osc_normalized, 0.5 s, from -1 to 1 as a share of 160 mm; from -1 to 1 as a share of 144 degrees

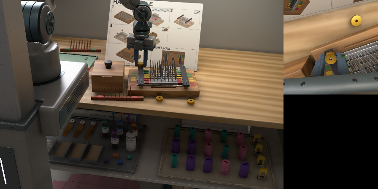R 510 -249 66, 0 0 -100, -12 -99 0, 26. Base. Camera -883 -466 716, 86 13 -49, 16 -99 2

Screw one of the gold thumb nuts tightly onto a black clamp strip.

[-0.002, 0.000, 0.000, 0.000, 0.000, 0.000, 0.34, 0.000, 0.000, 0.000]
